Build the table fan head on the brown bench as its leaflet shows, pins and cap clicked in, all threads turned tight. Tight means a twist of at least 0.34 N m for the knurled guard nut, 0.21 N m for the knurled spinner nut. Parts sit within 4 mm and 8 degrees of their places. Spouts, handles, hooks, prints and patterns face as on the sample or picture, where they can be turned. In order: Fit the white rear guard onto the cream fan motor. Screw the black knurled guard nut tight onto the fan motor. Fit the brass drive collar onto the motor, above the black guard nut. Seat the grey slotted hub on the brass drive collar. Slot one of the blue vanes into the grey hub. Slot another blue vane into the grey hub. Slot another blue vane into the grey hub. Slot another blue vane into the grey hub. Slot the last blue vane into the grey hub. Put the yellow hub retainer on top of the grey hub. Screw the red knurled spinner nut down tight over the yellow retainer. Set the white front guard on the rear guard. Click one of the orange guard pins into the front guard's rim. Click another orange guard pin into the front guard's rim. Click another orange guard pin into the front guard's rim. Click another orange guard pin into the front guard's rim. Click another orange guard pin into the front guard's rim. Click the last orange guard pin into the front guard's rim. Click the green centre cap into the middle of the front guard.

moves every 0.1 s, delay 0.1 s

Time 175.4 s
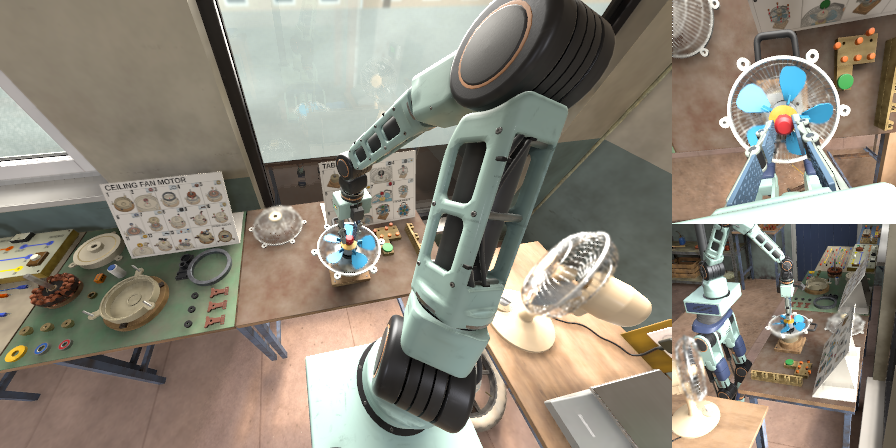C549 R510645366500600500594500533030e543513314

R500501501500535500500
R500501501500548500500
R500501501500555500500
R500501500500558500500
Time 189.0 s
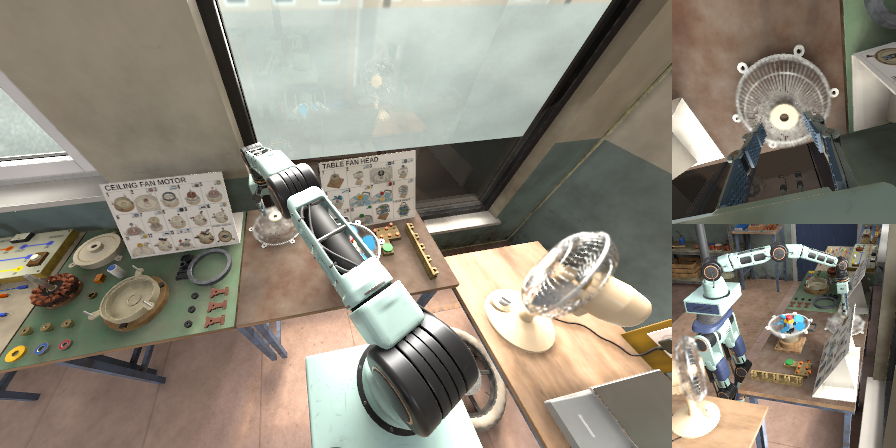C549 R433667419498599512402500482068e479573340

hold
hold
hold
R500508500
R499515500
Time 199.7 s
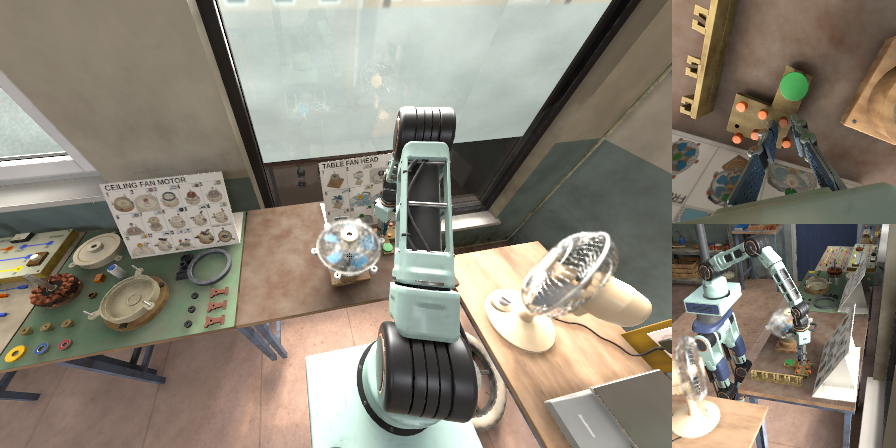C549 R547684401500600500433500426025e538547345

R500500500500500500475
hold
hold
hold
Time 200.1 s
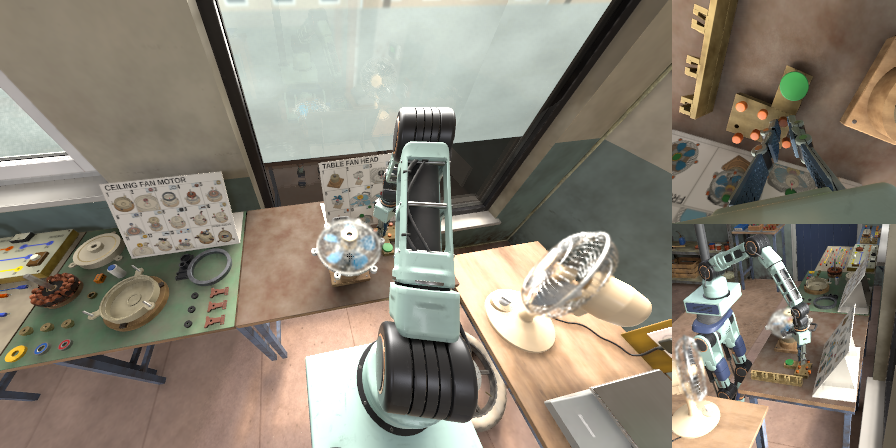C549 R547684401500600500433500426015e538547346

hold
hold
hold
hold
R500490500
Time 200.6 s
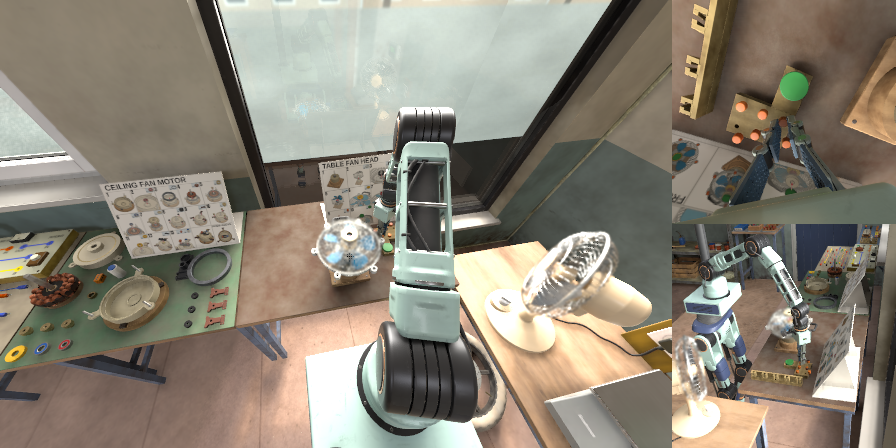C549 R547684401500600500433500426014e538547346

R500479500
R498469499500503500500
R493462498500508500500
R483455497500520500500
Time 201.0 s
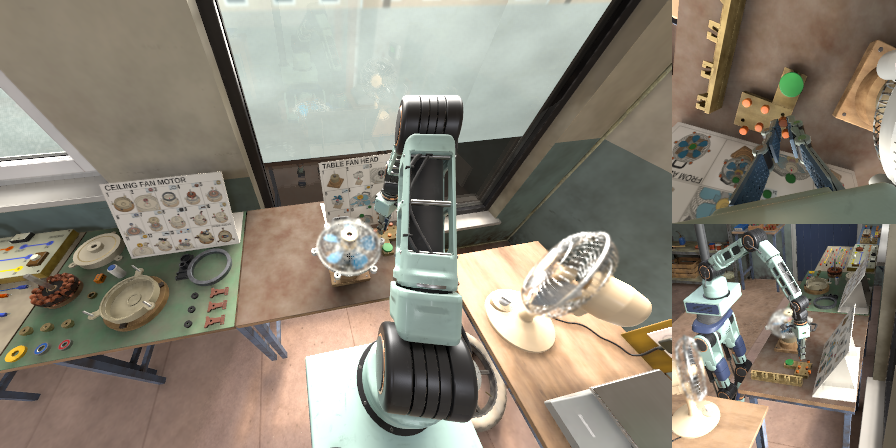C549 R547674401500600501430500428014e537541342

R473452495499534500500e467471480
R464455493499543500500
R461461493499547500500
R464468493499545500500
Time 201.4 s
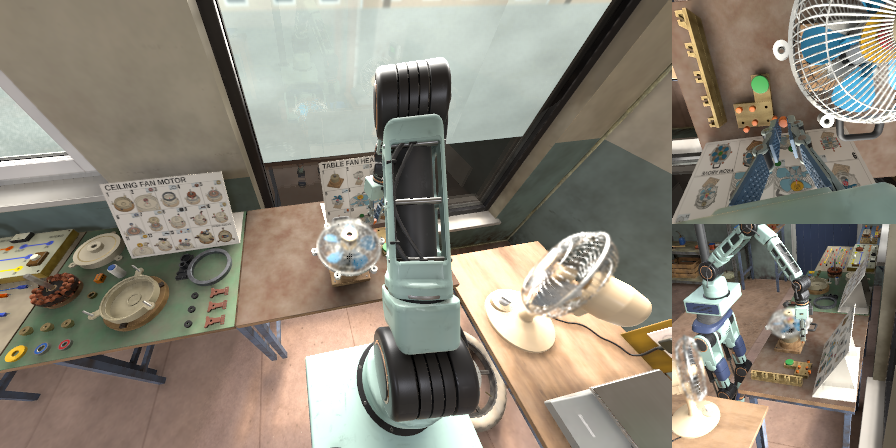C549 R534654398500600501404500474014e525529334

R469476494500539500500
R476486496500530500500
R484494497500520500500
R492500499500511500500
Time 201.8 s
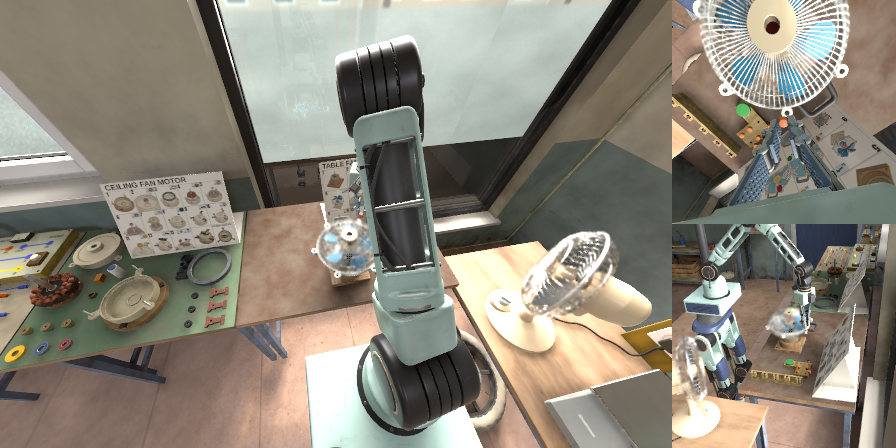C549 R522645396500600500403500526014e513523326

R497503499500505501500
hold
hold
hold
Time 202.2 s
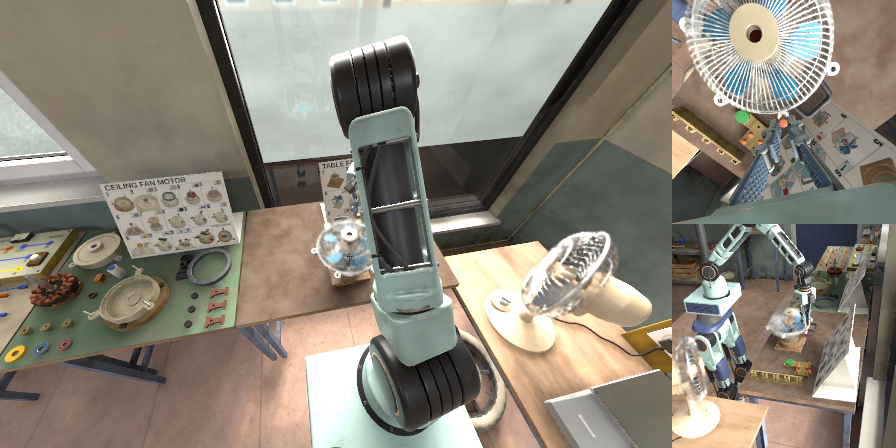C549 R520646395499600500405499533014e511523326

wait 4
R500504501
R500508501
R500509501
R500507500
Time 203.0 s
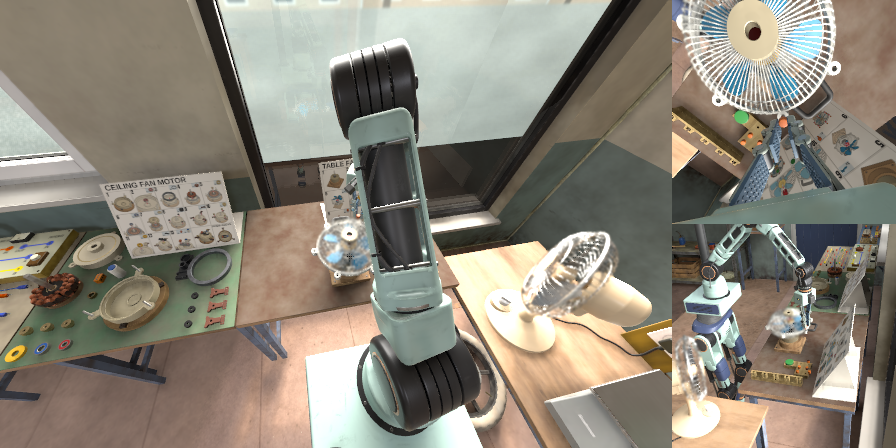C549 R521647396499600500405499532014e511524327

R500505499
R500504499
hold
hold
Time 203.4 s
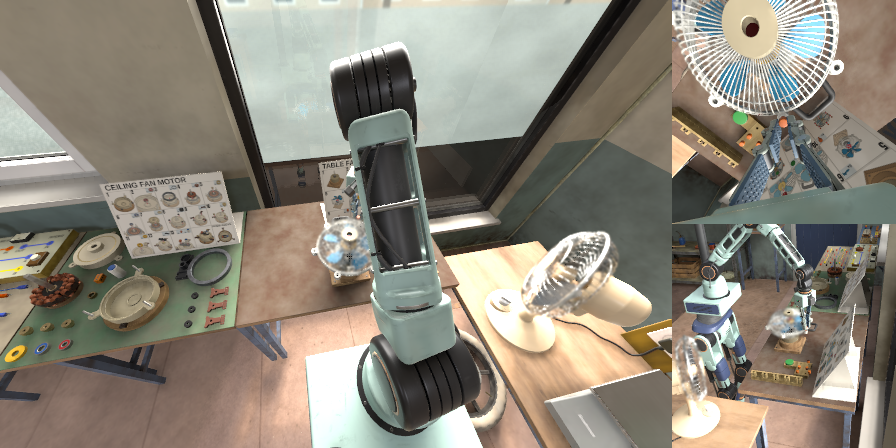C549 R521649396499600501405499532014e511525328

hold
R500507501
R500512501
R500513501
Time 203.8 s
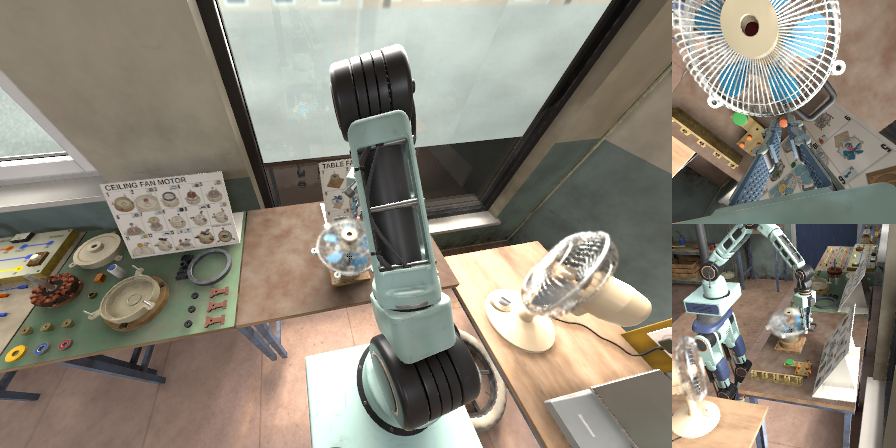C549 R521650396499600500405499532014e511525329

R500515501
R500513501
R500515501
hold
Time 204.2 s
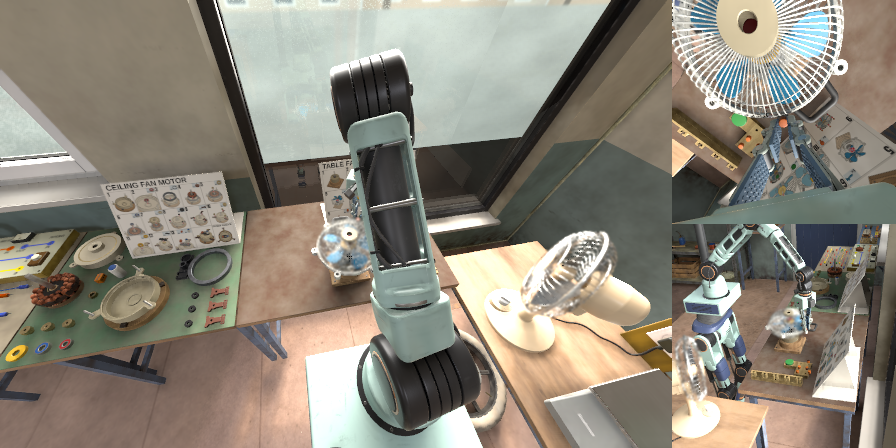C548 R521652397499600500405499532014e511526331

hold
R500508500
R500502500500501499511
R500500500
R500500500500500500500
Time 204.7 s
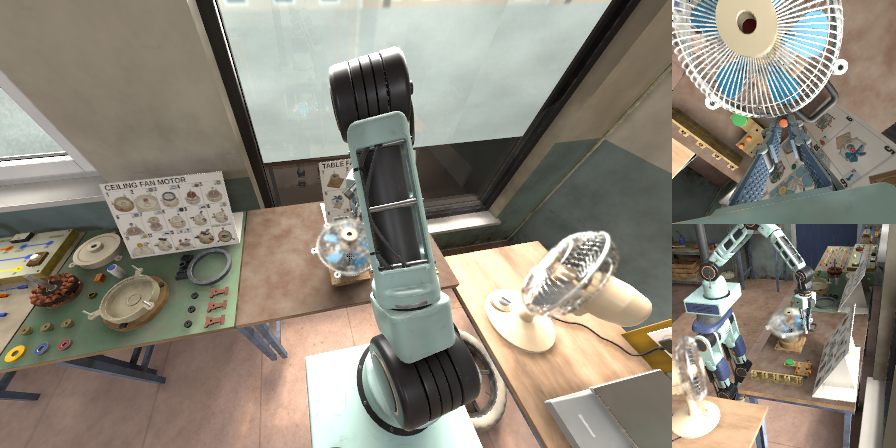C549 R521651395500600500406500533017e511526329

hold
R500498501
R501489501
R503480500
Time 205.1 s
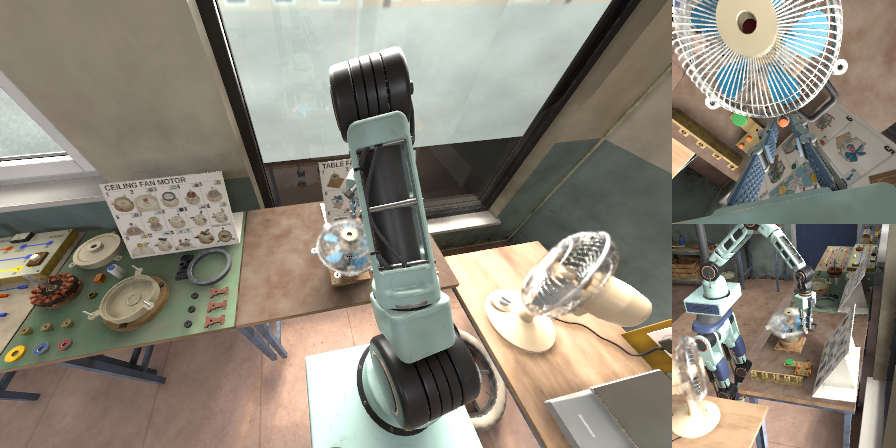C549 R521651395500600500406500533025e511526329

R510475501
R520478502
R530495504
R537515505
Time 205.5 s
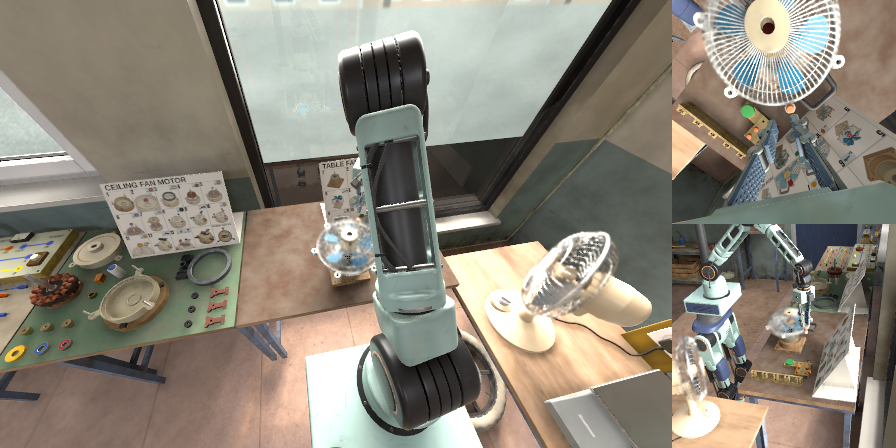C549 R527642397500600501405500533025e513522325

R541531506
R542540506
R540545505
R537546505e518530524
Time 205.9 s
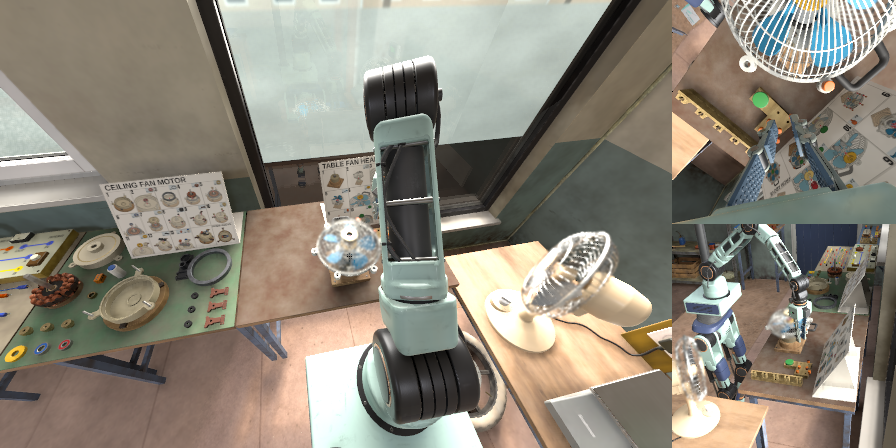C549 R544656399500600500406500533025e522529334

R529542504e515528520
R520536503
R512527501501501499500
R505518500
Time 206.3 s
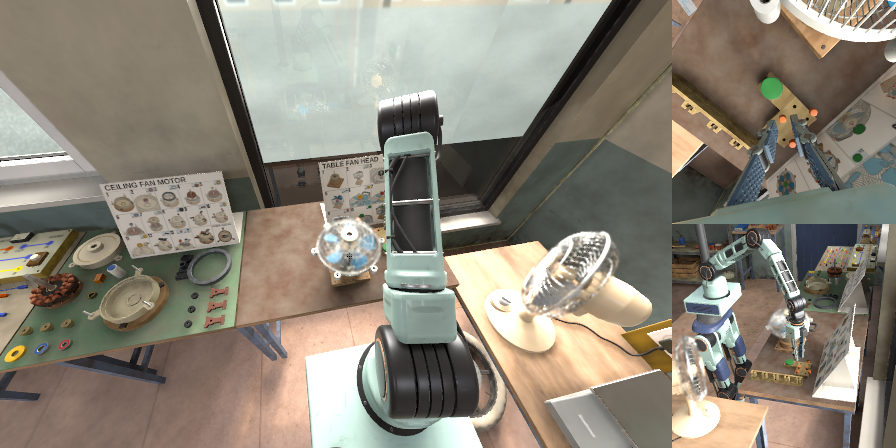C549 R556673400500600500406500533025e529541343

R501510500
R500506501
R500503500500500500500
hold
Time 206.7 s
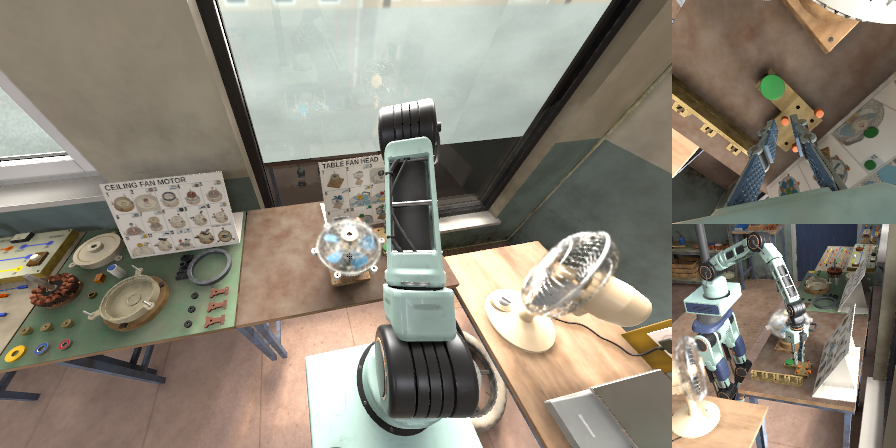C549 R557677401500600500406500534025e531545345

hold
R500500500
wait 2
R500507500
R500513500
R500513500
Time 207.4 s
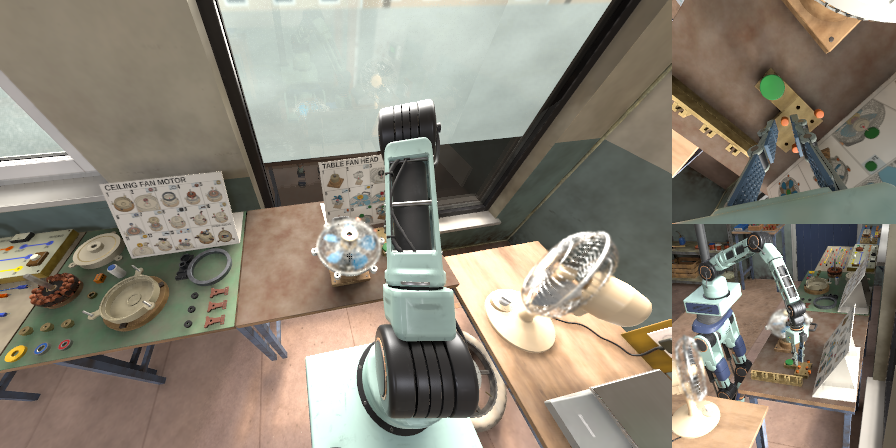C549 R557679401500600500406500534025e531546346

R499509500
R499507499
R500505500
hold
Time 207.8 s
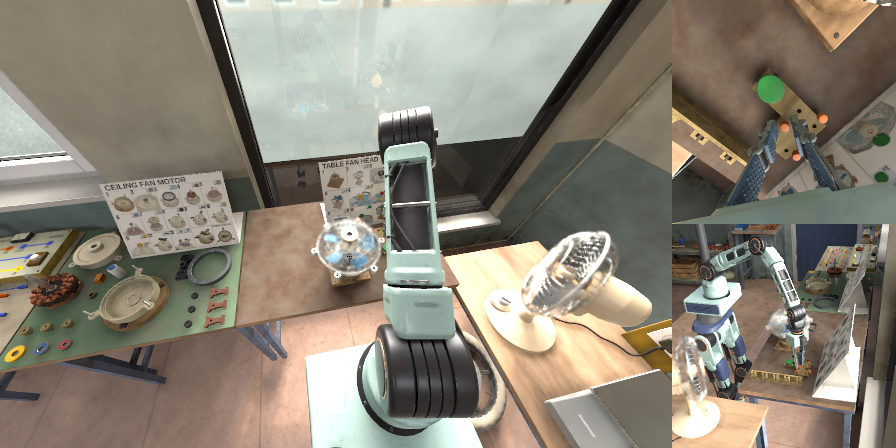C549 R556683401500600500406500534025e531549347

R500500500
R500500500500500500475
R500500500
hold
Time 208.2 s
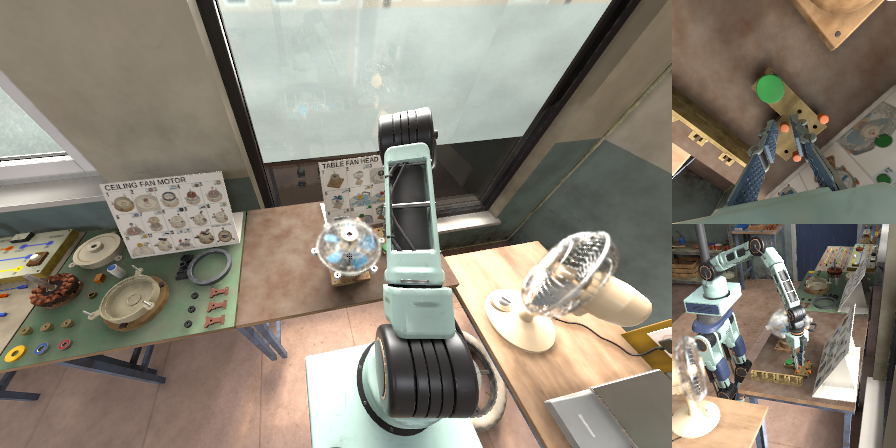C549 R556684401500600500406500534022e531549347

hold
hold
hold
hold
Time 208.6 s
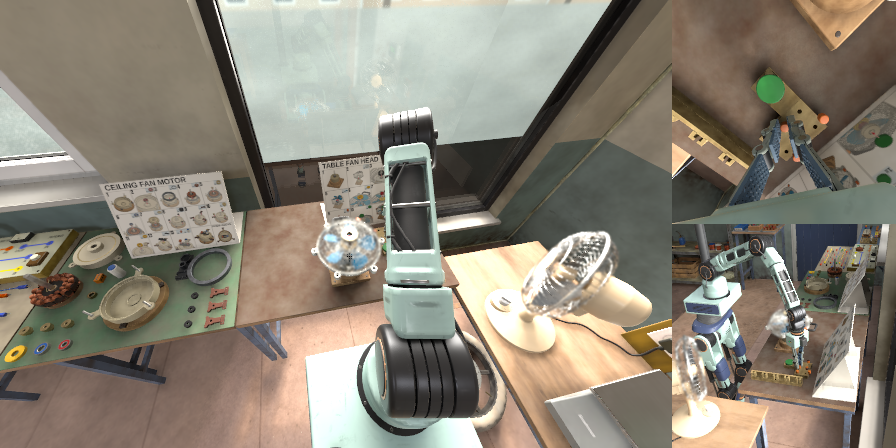C549 R556684401500600500406500534014e531549347

hold
R500490500
R500478500
R500466500
R499458500
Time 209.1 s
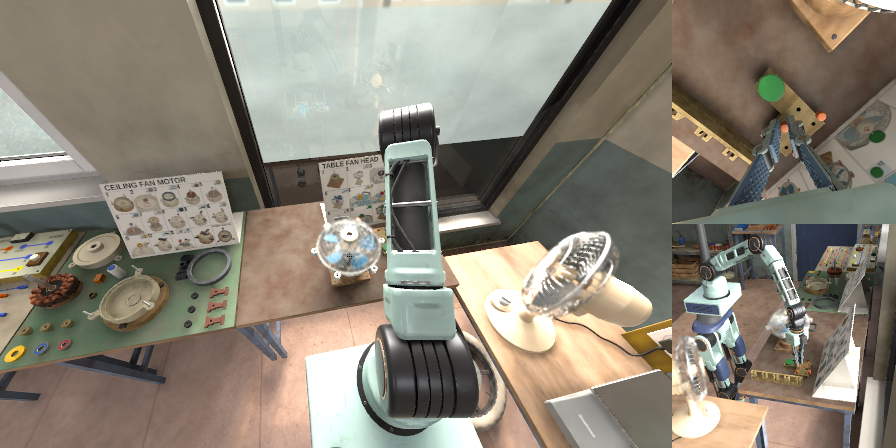C549 R556679400500600500406500534014e531546345

R499448499
R497441497
R491439490
R484444481
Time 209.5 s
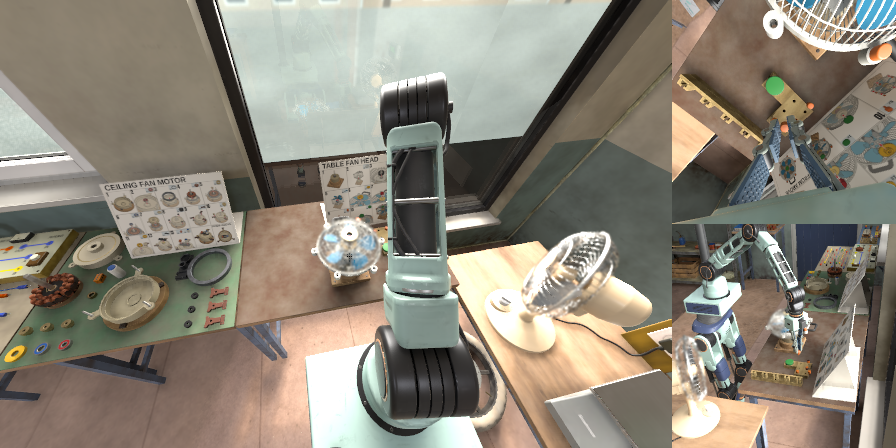C549 R556657400500600501406500534014e528532337

R475453472
R468463463
R462474457
R459483454
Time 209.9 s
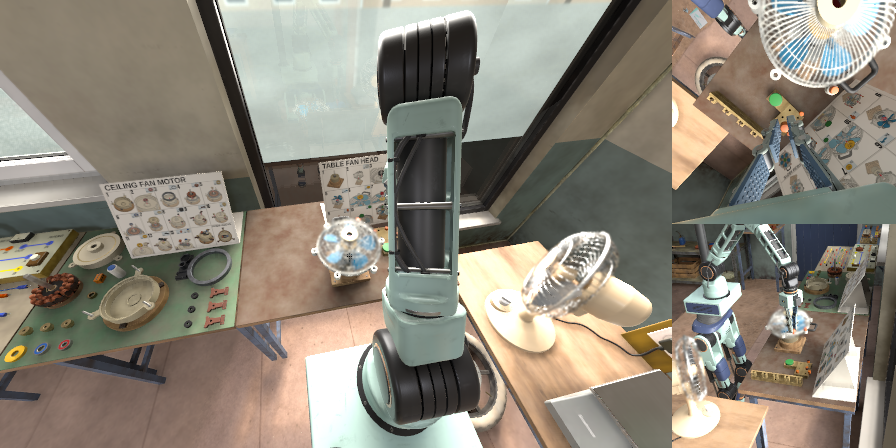C549 R546636388500600501406500533014e523516320

R458488453
R457489453
R458488453
R458489453
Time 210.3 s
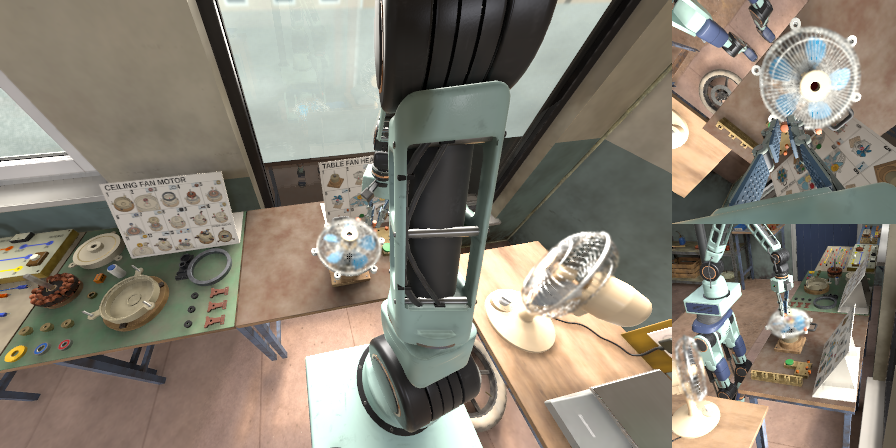C549 R528629368501600501406500533014e519505299

R458493453
R460499455
R466510461
R472522468
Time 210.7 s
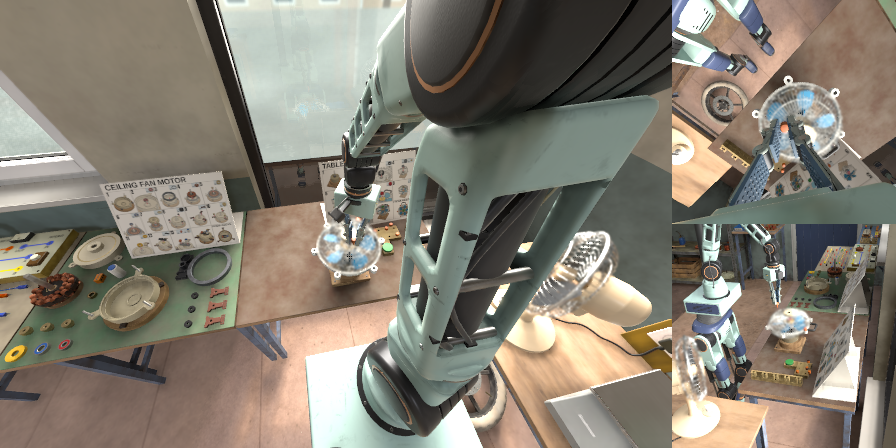C549 R510626348501600501406500533014e521499282

R480531479
R487535487
R494530494500499501500
R498521498
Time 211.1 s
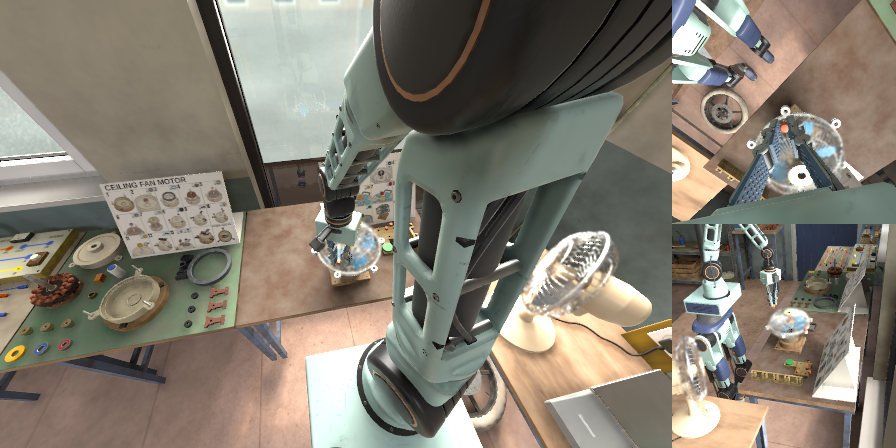C549 R501638337501600500406501533014e517500284

R500513499
R500508499
R500504500
hold
